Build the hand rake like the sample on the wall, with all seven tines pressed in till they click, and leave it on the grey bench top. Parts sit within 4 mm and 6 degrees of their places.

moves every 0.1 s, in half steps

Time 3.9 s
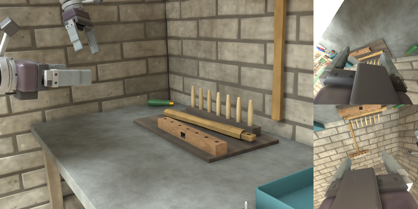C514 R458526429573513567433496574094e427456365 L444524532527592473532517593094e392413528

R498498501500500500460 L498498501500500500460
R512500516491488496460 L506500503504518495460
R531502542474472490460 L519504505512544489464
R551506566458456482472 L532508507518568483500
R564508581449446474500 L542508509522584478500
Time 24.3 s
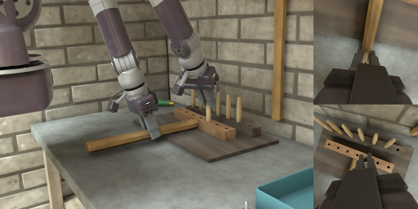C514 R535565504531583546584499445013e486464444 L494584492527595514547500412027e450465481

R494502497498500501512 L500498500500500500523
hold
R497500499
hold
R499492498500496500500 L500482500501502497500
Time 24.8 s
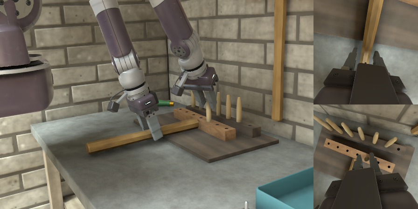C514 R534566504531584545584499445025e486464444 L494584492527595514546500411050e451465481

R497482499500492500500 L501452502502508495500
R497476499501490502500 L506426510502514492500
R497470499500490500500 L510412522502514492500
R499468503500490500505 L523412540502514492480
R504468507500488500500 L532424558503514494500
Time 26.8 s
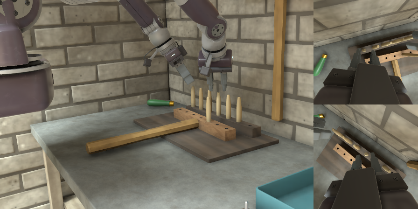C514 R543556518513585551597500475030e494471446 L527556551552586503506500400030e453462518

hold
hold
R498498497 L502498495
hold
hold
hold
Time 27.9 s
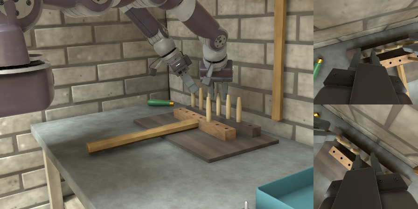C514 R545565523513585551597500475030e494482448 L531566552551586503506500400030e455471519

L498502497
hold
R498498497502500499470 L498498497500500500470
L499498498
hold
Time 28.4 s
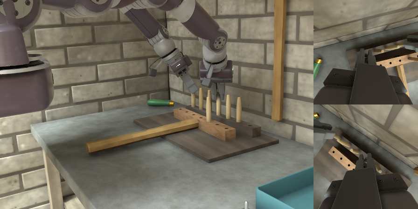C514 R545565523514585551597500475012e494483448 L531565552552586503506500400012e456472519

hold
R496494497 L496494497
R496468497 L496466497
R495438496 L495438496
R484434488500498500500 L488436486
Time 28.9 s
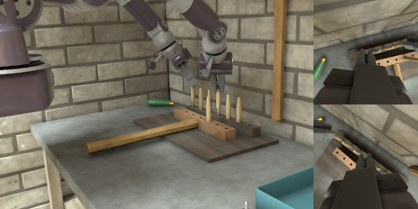C514 R544557523514584552597499475012e494477448 L530557552552585503506500400012e454466518

R469450481498496501500 L477452476
R453468474499494503500 L465470467
R442482471 L454484464
R442496471500496500500e488466495 L451498466e489460492
R451506475500496500500e486470496 L458506473e495476498
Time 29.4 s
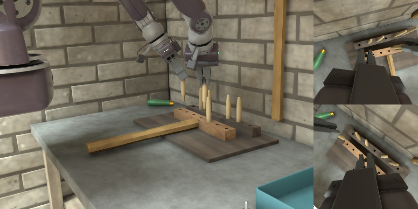C514 R532551516512585552598500479012e489460445 L521552544552585503506500400012e450453514

R472516483 L476518486
R491522492 L492522493
R499514498
L499502498
hold
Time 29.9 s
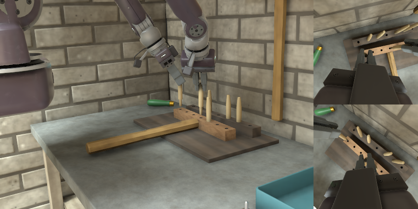C514 R530555515511585552598500479012e489459446 L519556543552586503506500400012e450453515

L496498497
R498498497
hold
hold
R500504496 L500502496
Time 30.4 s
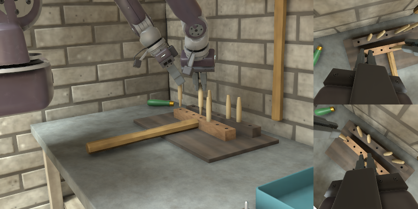C514 R530555515511585552598500479012e489459446 L519556543552586503506500400012e450453515

R500508496 L499504494
R500510496 L499506494
R499510498 L498508497
R499516498 L498514497
R499520498 L499516498
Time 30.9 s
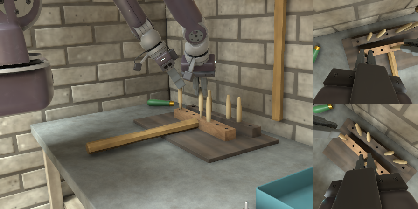C514 R530559515511585552598500479012e489462446 L519559542552586503506500400012e451455515

R499514498 L499510498
hold
hold
R498498497 L496498497
hold
R498500497 L498502497
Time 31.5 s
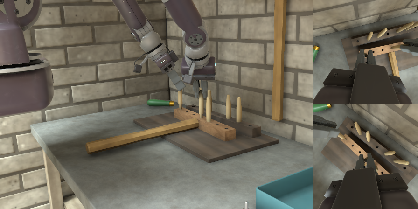C514 R530561515511585552598500479012e490463447 L519560542552585503506500400012e452456515

R499510498 L498516497
R499520498 L499530498
R499520498 L499536498
R498516497 L499532498
R498512497 L494528497
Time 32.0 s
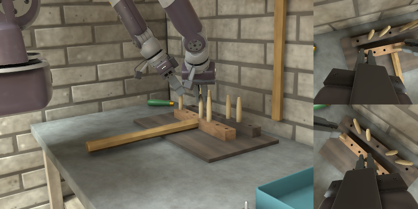C514 R530564515512584553598500479012e490466447 L519565542553585503506500400012e453460516

R499518498
R500524500 L499520498
R500528500 L499512498
R501528497 L499508498
R500524496 L499504498
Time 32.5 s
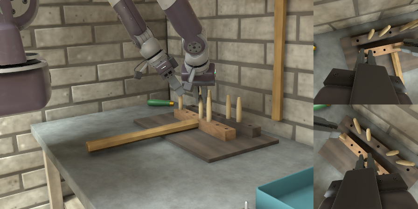C514 R530565515511584553598500479013e491468447 L519565542553585503506500400012e453461516

R500504496 L499496498
R500486496 L499488498
R500482496497500499500 L498486497
hold
hold
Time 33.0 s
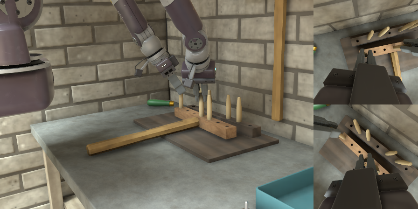C514 R530563515511585552598500479012e490465447 L519563542552585503506500400012e452459516

hold
L497498499
R499498498 L497500499
R498502497 L497504499
R498508497500500500513 L496508497500500500513
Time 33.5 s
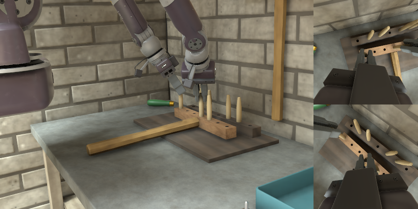C514 R530564515511585552598500479015e490465447 L519564542552585503506500400015e452459516

R498506497 L496506497
L498502497
R498500497
R500494496500500500505 L498494497502502499505
R504468495500504500500 L501474497
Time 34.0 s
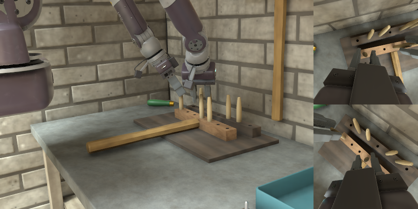C514 R530563515511585552598500479030e490466447 L519564542552585503505500400030e453460516

R514442492500508500500 L505452497500504500500
R543444478500510500500 L524446493500506500500
R573464466500510500500 L542456493500506500500
R583494465500510500500 L553484493501506502500
R573512470500510500500 L553508493500506500500
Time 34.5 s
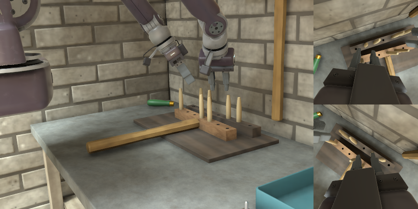C514 R546555509515585550595500470030e494463442 L528555541551586501500501400030e454457514

R540510482 L532512496
R511500491 L508502498500500500500
L496496497
hold
hold
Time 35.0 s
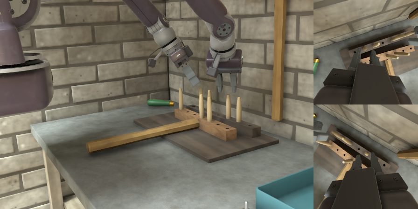C514 R549556508517585550595500469030e497466441 L531556541551586500500500400030e456461513

hold
R500500500
L497500499
hold
hold
hold
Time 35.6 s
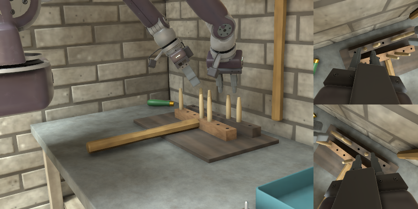C514 R549556508516585550595500469030e497466441 L531557541551586500500500400030e456461513

R502520512 L512518498
R507538524 L526536497
R507542521 L527540499
R503534514 L516532500
R498518505 L506516499
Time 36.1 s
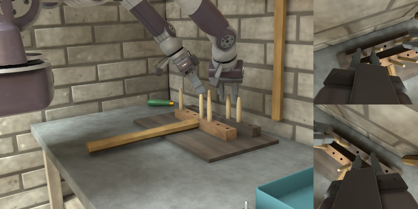C514 R551564512516585550595500469030e498477444 L536565541551586500500500400030e459470514

hold
L496496497
R499498498500500500470 L496498497499500498470
hold
hold
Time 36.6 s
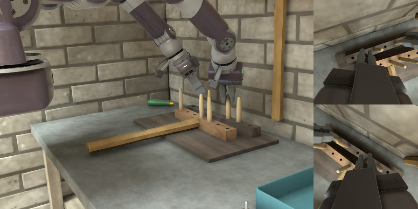C514 R551565513516585550595500469012e498478444 L536565541552586500500500400012e459471514

hold
R498492497 L497494499
R498466497 L497466499
R497440495 L495438496
R492436477500502500500 L486436487501502502500
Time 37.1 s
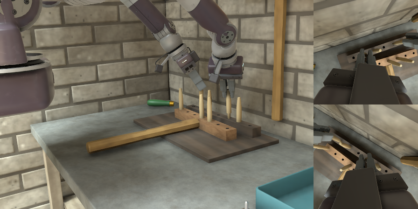C514 R551559513516585550595500469012e497472443 L536559541552585500500500400012e458466513

R483450454 L475452475
R472468438500502500500 L463468466500502500500
R462482432500502500500 L453480462500502500500
R456498438500502500500 L450494464
R457508453499502503500 L455506473
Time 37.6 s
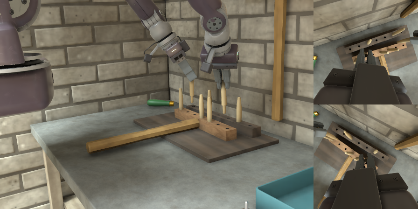C514 R544551498518584550594499466012e494454436 L527551534552585499498500400012e453452509

R472518475 L473518485500502500500
R488522491 L490522494
R496516497 L497514499
L497504499
hold
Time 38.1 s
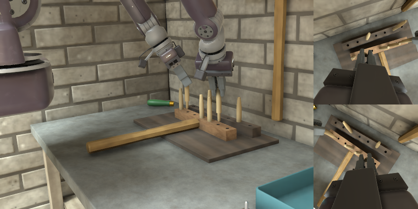C514 R541555495518585550594501466012e494454436 L524555532552586499498500400012e453453509

hold
hold
hold
hold
R497496499
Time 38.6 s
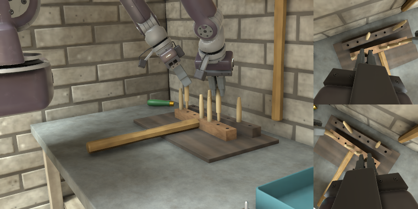C514 R540555495518585550594500466012e494454436 L524555532552586499498500400012e453453509

hold
hold
hold
R496506500 L500504500
R497512502 L502510499
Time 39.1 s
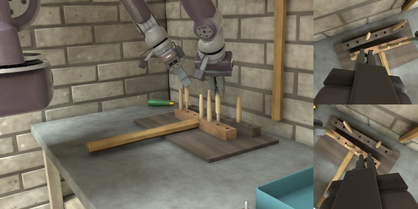C514 R540556495518585550594501466012e494454436 L524556532552586499498500400012e453453509

R497512502 L500512500
R497510499 L500510500
R496512497 L499512498500500500500
R498516497 L496516497
R499510498
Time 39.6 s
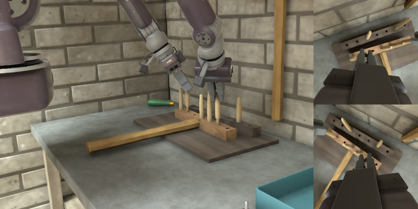C514 R540560495517585550594501466012e494457437 L524560532552586499497500400012e454456510

R499502498 L497502499
hold
hold
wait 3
L496496497
hold
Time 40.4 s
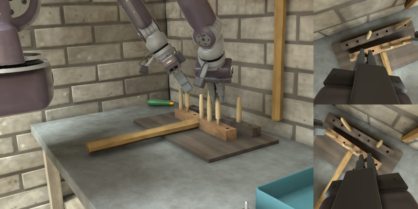C514 R540560495518585550594500466012e495458437 L524560532552586499497500400012e454456510

hold
hold
R497514499 L499516498
R497528499 L499534498
R499528498 L499540498
R499518498 L497532499
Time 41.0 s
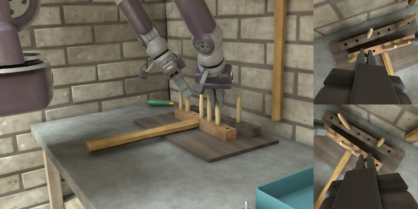C514 R540564496518585550594501466012e495461438 L525565532552585499497500400012e456460511

R498514497 L494528497
R496520497 L494526497
R497526499 L498518497
R497530499 L498510497
R497530499 L498506497
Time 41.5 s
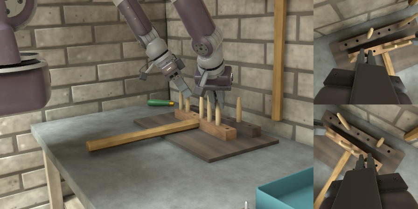C514 R540565495519584551594500466013e496463438 L524565532553585499498501400012e456461511

R497524499 L498502497
R495504498 L498494497
R495486498 L498486497
R496482497 L498484497
L495488496
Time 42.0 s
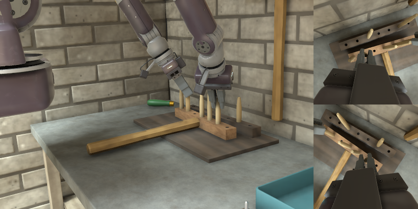C514 R540564495518585549594500466013e495461437 L524564532551586499497500400012e455459511

R496492500502500499500
R497494499
hold
hold
hold
R497504499 L498504497
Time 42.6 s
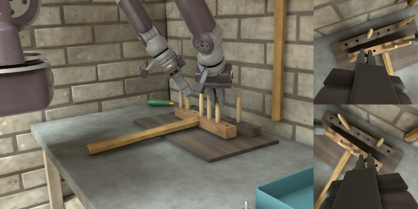C514 R540563495518585549594500466013e495460437 L524563532552586499498500400012e455459511

R497510499500500500512 L498508497500500500513
R497508499 L498508497
hold
hold
R498496497502500499505 L497494499500500500505
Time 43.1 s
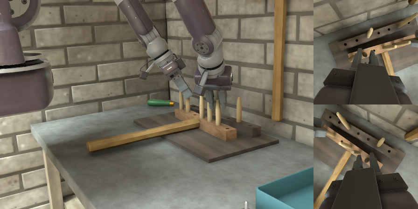C514 R540565496518585549594500466025e495462438 L524565532552586499498500400025e456460511

R501472497502502499500 L499472498500502500500
R507448501500504500500 L505450497500504500500
R529444502500504500500 L525446495501506497500
R553458505500504500500 L543458492
R565486505 L555486492500504500500
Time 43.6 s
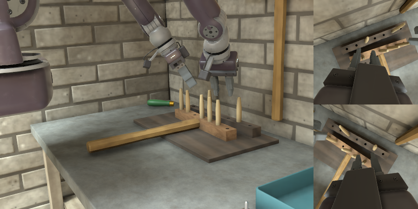C514 R546555497520585549593500463030e496457436 L529555531552585497494500400030e455456509

R562506504500504500500 L554508495500506500500
R535510501 L532512496
hold
hold
R496496497
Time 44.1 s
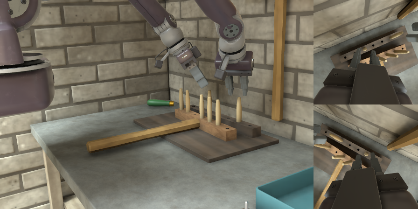C514 R555556497520585549592500462030e499463436 L537556531552585496492500400030e458461509

hold
L500500500
hold
R499508507 L506510499
R505528518 L520530498
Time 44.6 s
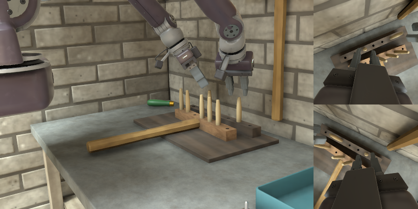C514 R555557498520585549592500462030e500464436 L538557531552585496492500400030e459463509

R508542523 L527542499
R509540520 L522540499
R504526511 L512526498
hold
L498498497
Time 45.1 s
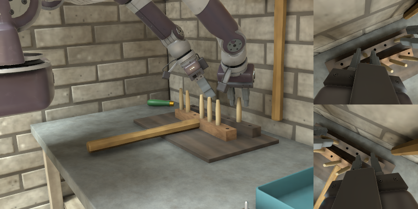C514 R557565502520585549592500462030e501474439 L542566531552585496492500400030e462473509

hold
R497498499500500500470 L497498499500500500470
hold
hold
hold
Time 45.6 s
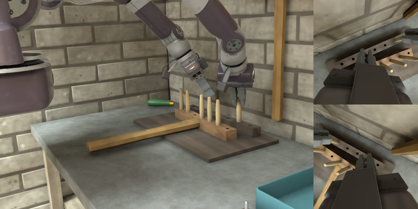C514 R557565502520585549592500462012e501474439 L542565531552585496492500400012e462473509

R498482497 L498482497
R498450497 L498450497
R495434487 L492434493
R484444468500502500500 L478442485
R473460451 L466460476500502500500
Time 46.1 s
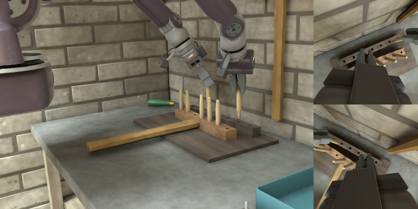C514 R556554499521585549592500461012e499463436 L541555529552585496492501400012e460463507

R462474436500502500500 L452476467
R455490436498502501500 L447490468500502500500
R452502447499504503500 L450500473
R462514464 L464512481498502501500
R480522484 L481520490
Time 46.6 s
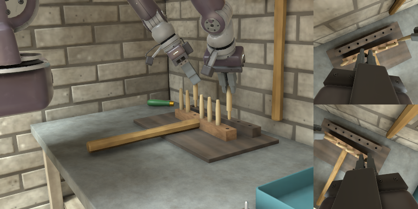C514 R546552486522585549591500459012e495451430 L530553522552585495490500400012e455452504

R493520495 L495518498
L498508501
R499500498
hold
hold
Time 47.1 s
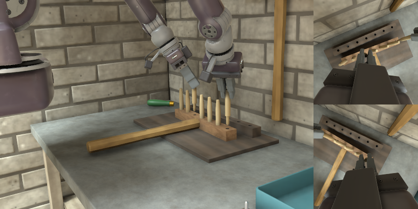C514 R545555485521585548591501459012e496452431 L529555522552585494490500400012e456454505

hold
R497504502 L499508498
R497510502 L499514498
R496510500 L499512498
R496510497 L499510498
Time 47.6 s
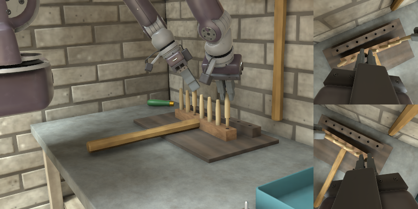C514 R545557486521585548591501459012e496454431 L529557522552585494490500401012e456455505

R496514497 L497512499
R496516497 L498514501
R497510499 L498510501
hold
hold
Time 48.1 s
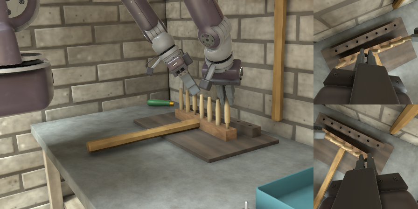C514 R545560486521585548591500459012e497456432 L529560522552585494490500401012e457458506

hold
hold
R497514499 L497516499
R499528498 L497534499
R499528498 L499540498
R499516498 L499532498
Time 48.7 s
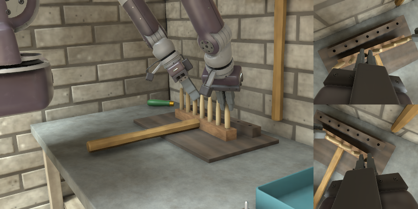C514 R545564486521585548591500459012e498459432 L530565522553585494490500401012e458462506

R497514499 L495532496501500502500
R498518501 L499530498
R501524502 L499522498
R500528500 L499512498
R496528500 L499508498
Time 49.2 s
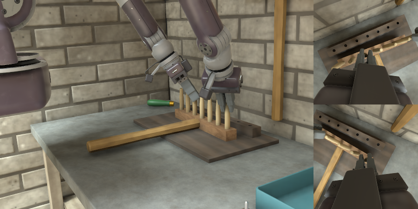C514 R545565485522584549591500459013e498461432 L529565522553585495490501401013e459463506

R497524502 L499504498
R497504502 L499496498
R496486500 L499488498
R497482502 L499486498
R496484500
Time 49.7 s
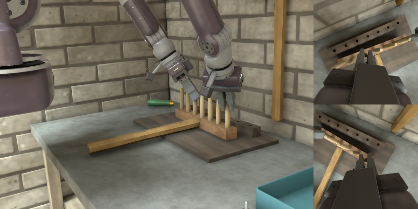C514 R545564486522585548591500459013e498459432 L529565522552586495490500400013e458461506

R495492498
hold
hold
R497506499 L498502497
R497512499502500499513 L498506497500500500513
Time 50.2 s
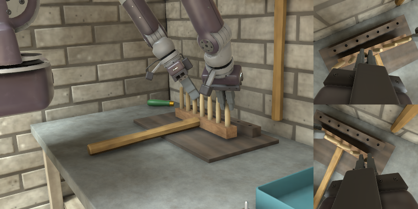C514 R545563485522585548591500459013e498459432 L529564522552585495490500400013e458461506

R496510500
R497504499500500500500
L497500499
R497494499 L497496499
R497468499 L497470499
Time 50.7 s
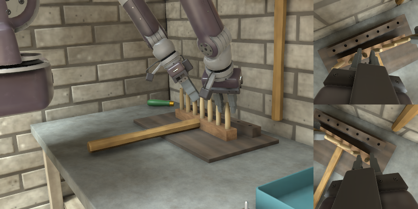C514 R545565486522585548591500459026e498460432 L529565522552585495490500400026e458461506

R494446501500502500500 L495444498
R470448512498516501500 L487438501
R445462529497530504500 L477448504
R427482541496536505500 L464460509
R420498545496536505525 L454470512
